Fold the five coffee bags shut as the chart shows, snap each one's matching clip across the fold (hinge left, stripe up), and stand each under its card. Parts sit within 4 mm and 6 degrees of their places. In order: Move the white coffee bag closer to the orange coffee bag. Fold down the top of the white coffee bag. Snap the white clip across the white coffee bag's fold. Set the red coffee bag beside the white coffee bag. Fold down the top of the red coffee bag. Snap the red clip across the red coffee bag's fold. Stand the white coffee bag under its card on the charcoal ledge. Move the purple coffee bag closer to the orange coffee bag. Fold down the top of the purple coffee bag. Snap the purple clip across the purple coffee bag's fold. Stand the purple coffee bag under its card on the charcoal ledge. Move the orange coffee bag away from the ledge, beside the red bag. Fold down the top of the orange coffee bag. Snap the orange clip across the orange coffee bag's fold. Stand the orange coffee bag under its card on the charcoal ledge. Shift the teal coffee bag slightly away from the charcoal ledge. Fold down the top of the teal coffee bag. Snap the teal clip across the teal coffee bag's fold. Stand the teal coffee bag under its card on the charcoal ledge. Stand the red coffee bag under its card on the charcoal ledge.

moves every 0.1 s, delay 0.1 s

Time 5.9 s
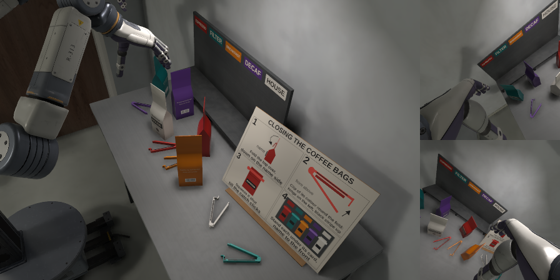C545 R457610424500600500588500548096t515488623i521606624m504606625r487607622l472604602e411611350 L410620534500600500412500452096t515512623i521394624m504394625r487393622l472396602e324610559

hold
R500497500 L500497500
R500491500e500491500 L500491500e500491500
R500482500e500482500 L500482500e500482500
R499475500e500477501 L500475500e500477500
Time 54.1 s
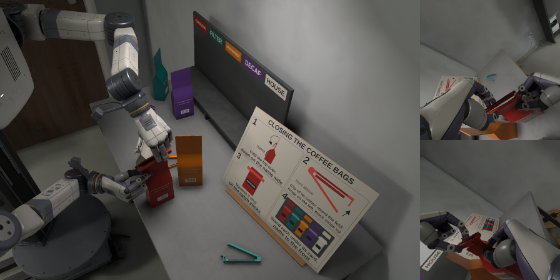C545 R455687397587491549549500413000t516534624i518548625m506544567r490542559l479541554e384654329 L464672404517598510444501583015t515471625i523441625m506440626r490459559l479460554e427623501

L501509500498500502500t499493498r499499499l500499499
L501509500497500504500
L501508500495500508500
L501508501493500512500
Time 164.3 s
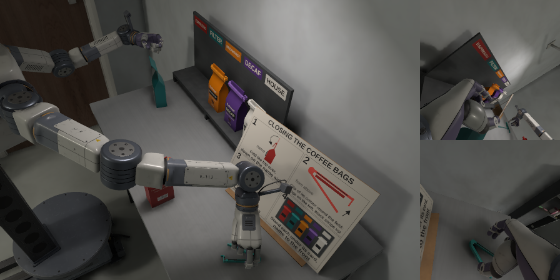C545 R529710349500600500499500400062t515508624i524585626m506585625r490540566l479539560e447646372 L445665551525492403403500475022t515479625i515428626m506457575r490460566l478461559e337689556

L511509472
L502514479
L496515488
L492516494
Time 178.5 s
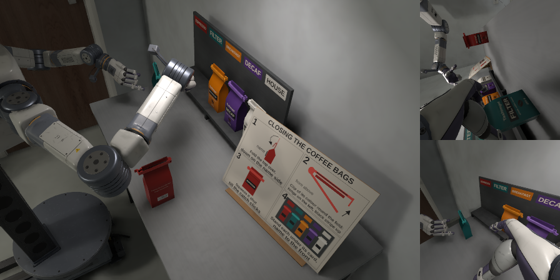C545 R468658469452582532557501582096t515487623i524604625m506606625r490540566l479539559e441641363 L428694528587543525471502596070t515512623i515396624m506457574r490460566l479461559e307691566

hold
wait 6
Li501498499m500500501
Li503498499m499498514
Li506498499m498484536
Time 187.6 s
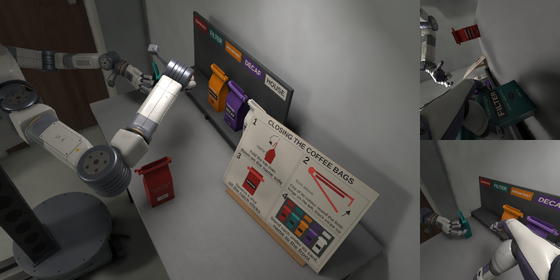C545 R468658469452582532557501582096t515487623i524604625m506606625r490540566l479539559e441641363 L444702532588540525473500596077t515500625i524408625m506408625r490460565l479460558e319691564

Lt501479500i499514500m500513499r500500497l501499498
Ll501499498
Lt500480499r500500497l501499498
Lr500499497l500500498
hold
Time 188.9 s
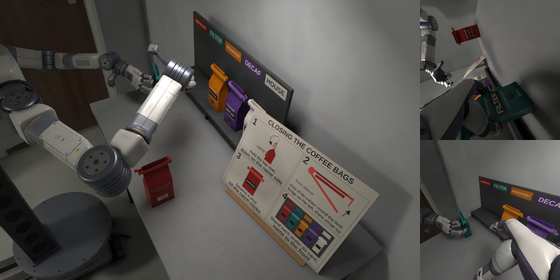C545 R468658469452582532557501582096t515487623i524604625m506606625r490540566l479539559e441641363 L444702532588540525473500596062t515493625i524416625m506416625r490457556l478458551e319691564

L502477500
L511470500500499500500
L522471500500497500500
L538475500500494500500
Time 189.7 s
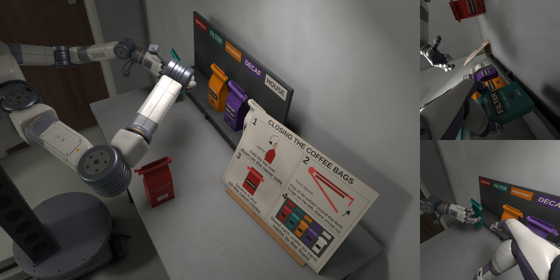C545 R468659469452582532557501582096t515487623i524604625m506606625r490540566l479539559e441641363 L468685532584541535462499592062t516493625i524416626m506416625r489457556l478458551e340682558

L550489501500491499500
L539498505500494500500e531478479
L529507508e521478488
L521511512t499480498e515480493
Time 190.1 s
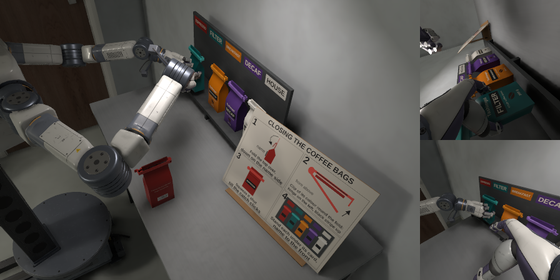C545 R468658469452582532557501582096t515487623i524604625m506606625r490540566l479539559e441641363 L487683534580541544452500588062t516493625i524416626m506416625r489457556l478458551e358674547

L517511511e512484492
L510506507e507489495
L503502503
L500499501501500499500
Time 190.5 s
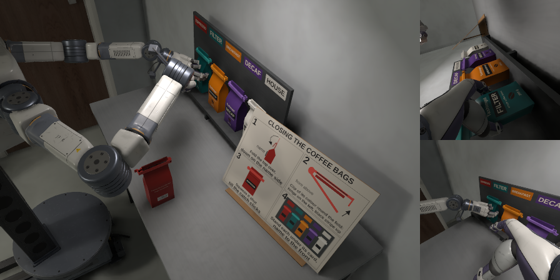C545 R468659469452582532557501582096t515487623i524604625m506606625r490540566l479539559e441641363 L493687537580541544452500588062t516492625i524416626m506416625r489457556l478458551e363667544

hold
hold
L499504499500500499500
L499508499500501498500e498504501
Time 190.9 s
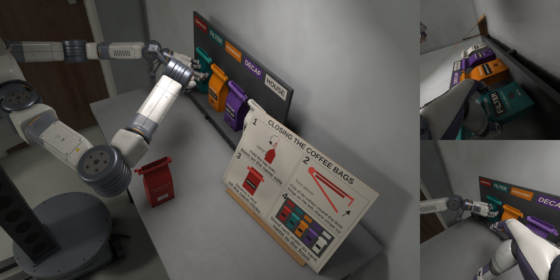C545 R468658469452582532557501582096t515487623i524604625m506606625r490540566l479539559e441641363 L493687537580540544452499588062t516492625i524416626m506416625r489457556l478458551e363667544

L500509499e499501501
L500506500e500498501
hold
hold
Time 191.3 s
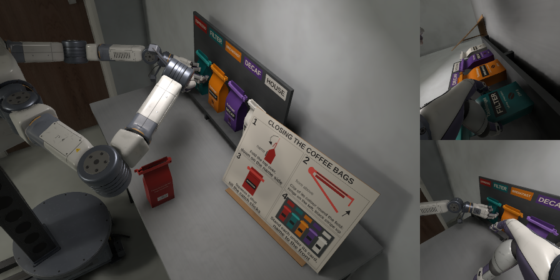C545 R468658469452582532557501582096t515487623i524604625m506606625r490540566l479539559e441641363 L493690537581539544453500588062t515492625i524416626m506416625r489457556l478458551e363668544

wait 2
L500501500t500490500i500505500m500505499
Lt501500500i501500500m500501500
Lt500502500i500498500m500498500
Lt500504500i500496500m500496500
Lt500509500i500489500m500488500r500501502l500501501
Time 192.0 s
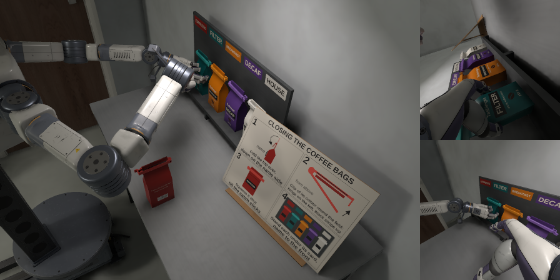C545 R468658469452582532557501582096t515487623i524604625m506606625r490540566l479539559e441641363 L493690537581539544453500588066t515495625i524414626m506414625r489457556l478458551e363667544

Lt501517498i499481499m500478499r501504503l501503503
Li499486499m500483500r500501505l501502505
Lt500508498i499494499r500501504
Li500498500m500499500r500499505l500500502
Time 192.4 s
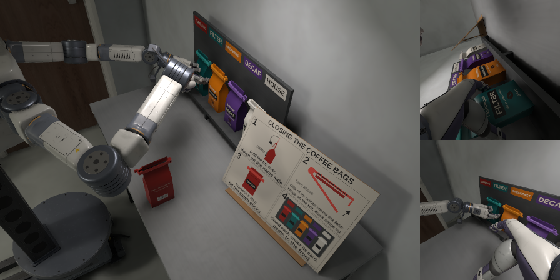C545 R468658469452582532557501582096t515487623i524604625m506606625r490540566l479539559e441641363 L493690537581539544453500588096t515510623i523396625m506394625r490460559l478461554e363668544

Ll500500502
Lm500501500r500500503
Lr500500502l501500502
hold
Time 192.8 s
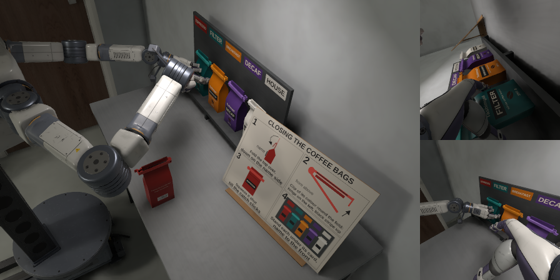C545 R468658469452582532557501582096t515487623i524604625m506606625r490540566l479539559e441641363 L493690537581539544453500588096t515512623i523395625m506393625r490459565l478461557e363668544

Lr500501501l500500502
Li501498499r500501501l500500502
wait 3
Li500496499
Li500495498
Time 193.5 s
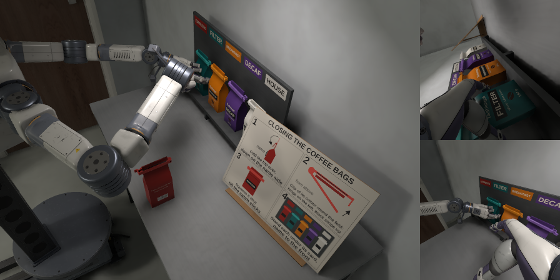C545 R468658469452582532557501582096t515487623i524604625m506606625r490540566l479539559e441641363 L493690537581539544453500588096t515512623i524397625m506394625r490460566l479461560e363668544

Li500496499
Li499500500
Li500502501
hold
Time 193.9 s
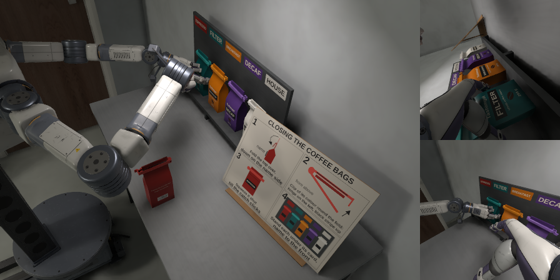C545 R468658469452582532557501582096t515487623i524604625m506606625r490540566l479539559e441641363 L493690537581539544453500588096t515512623i524394624m506394625r490460566l479461560e363668544

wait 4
L496498498
L489494494e491492516
L482491491e486490523
L478490489499501500500
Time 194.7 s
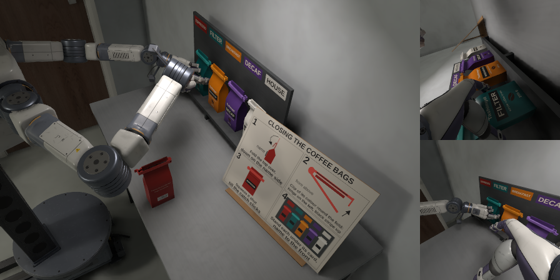C545 R468659469452582532557501582096t515487623i524604625m506606625r490540566l479539559e441641363 L492689536581539544453500588096t515512623i524394624m506394625r490460566l479461560e361667547

L478490488
L481490489
L487493493
L494497497
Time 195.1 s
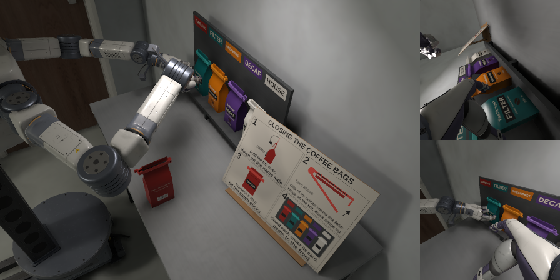C545 R468658469452582532557501582096t515487623i524604625m506606625r490540566l479539559e441641363 L483685531582539543453501588096t515512623i524394624m506394625r490460566l479461560e355667554

hold
L500500500
hold
hold
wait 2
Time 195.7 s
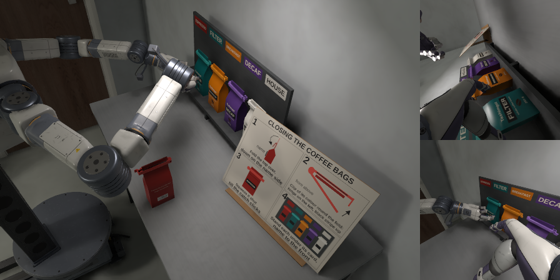C545 R468658469452582532557501582096t515487623i524604625m506606625r490540566l479539559e441641363 L481684531582539543453501588096t515512623i524394624m506394625r490460566l479461560e353668555

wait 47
R500496500e500495500 L500497500e500496500
R500489500e500487500 L500489500e500489500
R500481500e500481500 L500480500e500481500
R499477500e500478500 L500476500e501477500
R499477500e500478500 L500477500e500477500
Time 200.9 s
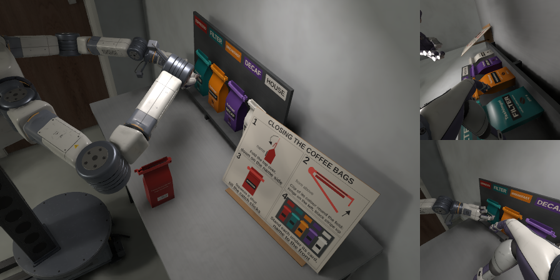C545 R468654469452582532557501582096t515487623i524604625m506606625r490540566l479539559e441637363 L481680531582539543453501588096t515512623i524394624m506394625r490460566l479461560e354664555

R500480500e500478499 L500481500e500480499
R500489500500499500500e500486499 L500489500e500488499
Le500496500
hold
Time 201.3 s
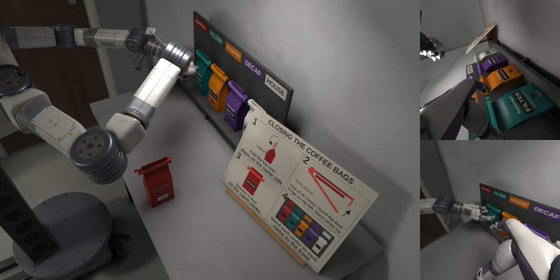C545 R468646469452582532556501583096t515487623i524604625m506606625r490540566l479539559e441629363 L481671531582539543453501588096t515512623i524394624m506394625r490460566l479461560e354656555

hold
hold
R500500500
hold
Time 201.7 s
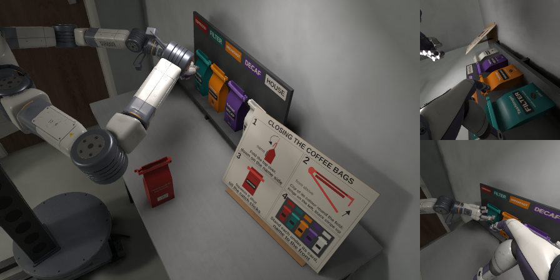C545 R468646469452582532556501583096t515487623i524604625m506606625r490540566l479539559e441629363 L481672531582539543453501588096t515512623i524394624m506394625r490460566l479461560e354656555

hold
hold
B500500498
B499500490
B497501477
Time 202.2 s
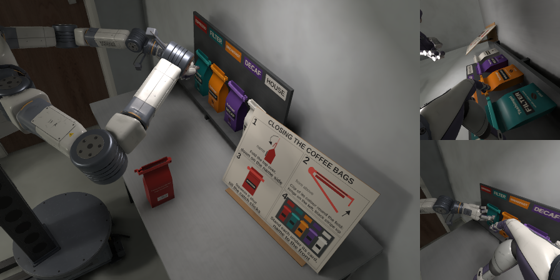C545 R468646469452582532557501582096t515487623i524604625m506606625r490540566l479539559e441629363 L482672530582539542454501589096t515512623i524394624m506394625r490460566l479461560e354656555

B496501464
B494501452
B493502441
B492502434
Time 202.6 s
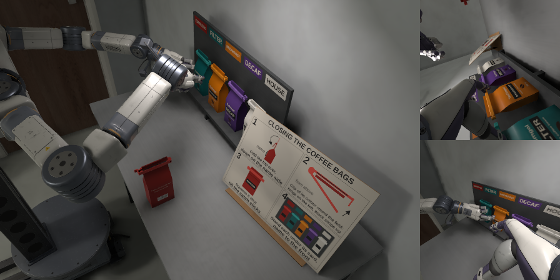C545 R468646450456582538566501575096t515487623i524604625m506606625r490540566l479539559e431629351 L489672509586539532465501594096t515512623i524394624m506394625r490460566l479461560e363656550

R499499500 B491501429
B491500424
B491500423
B491500426
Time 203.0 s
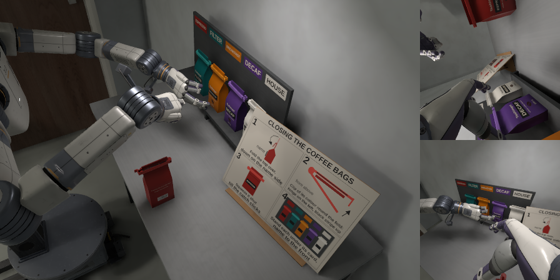C545 R463646416466582546581501559096t515487623i524604625m506606625r490540566l479539559e405629328 L496672470591539513486501599096t515512623i524394624m506394625r490460566l479461560e381656537

B491499429
B492498438
B494498446
B495499457
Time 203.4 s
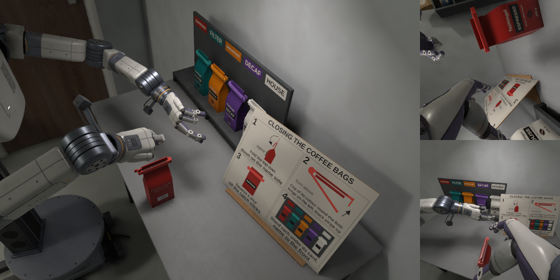C545 R451646385476582552591500541096t515487623i524604625m506606625r490540566l479539559e376629310 L494671431592539494506501600096t515512623i524394624m506394625r490460566l479461560e397656520

L500501501500500500500 B496499468
B498499482
hold
hold
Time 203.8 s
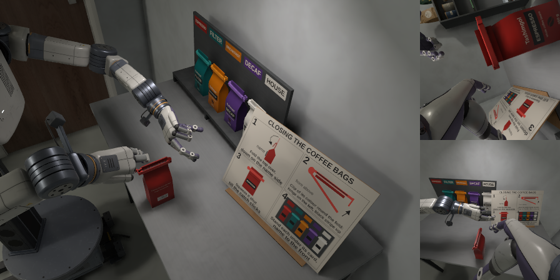C545 R445646373480582554594500534096t515487623i524604625m506606625r490540566l479539559e361629304 L492672415591539487514500599096t515512623i524394624m506394625r490460566l479461560e402656510

hold
hold
hold
hold
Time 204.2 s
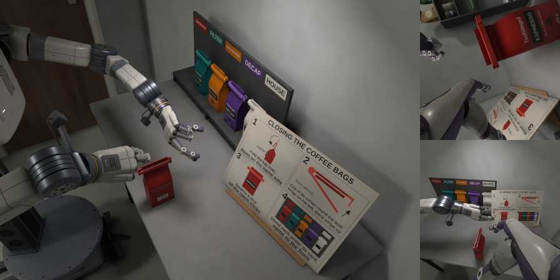C545 R446646374480582554594501534096t515487623i524604625m506606625r490540566l479539559e361629304 L492672416591539487514501599096t515512623i524394624m506394625r490460566l479461560e403656510

hold
hold
hold
hold
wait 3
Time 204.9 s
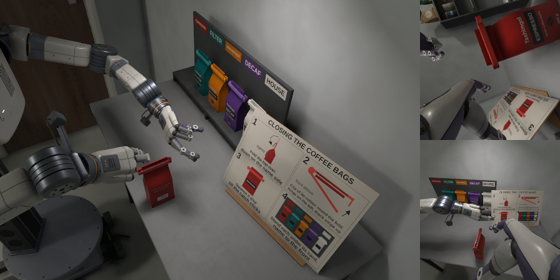C545 R445646374480582554594501534096t515487623i524604625m506606625r490540566l479539559e361629304 L492672416591539487514501599096t515512623i524394624m506394625r490460566l479461560e403656510

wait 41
L499500501
L492500509502503502500
L484501518503507504500
L474502529505513506500
L466505534506518507500e490485545
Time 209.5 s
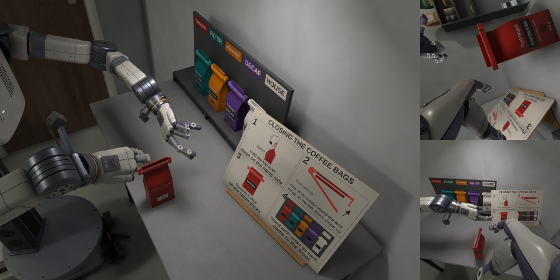C545 R446646374480582554594501534096t515487623i524604625m506606625r490540566l479539559e361629304 L489672419590542484518499598096t515512623i524394624m506394625r490460566l479461560e402654516

L460512527505523507500e486504536
L457521512502527505500e485524520
L458527496499529502500
L461531486497529500500
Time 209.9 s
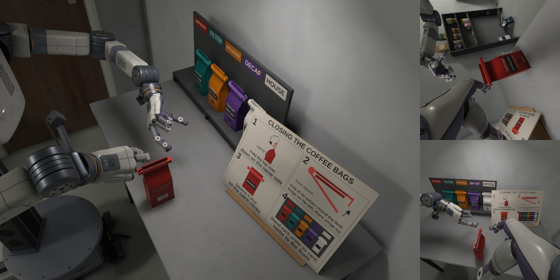C545 R445646374480582554594501534096t515487623i524604625m506606625r490540566l479539559e361629304 L472677429577550461547495588096t515512623i524394624m506394625r490460566l479461560e397654530

L464533482495528499500
L466532483494527498500
L472527486493522498500
L481518490494515498500
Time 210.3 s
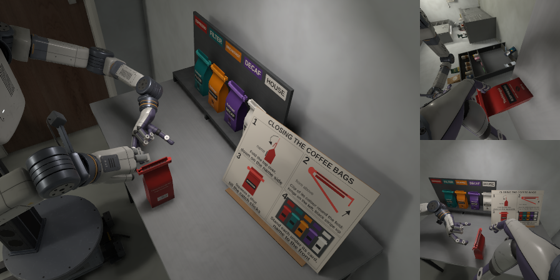C545 R445646374480582554594501534096t515487623i524604625m506606625r490540566l479539559e361629304 L456690422556546431578499562096t515512623i524394624m506394625r490460566l479461560e392670526

L490510494497508499500
L496504498
L499501499500501500500
hold
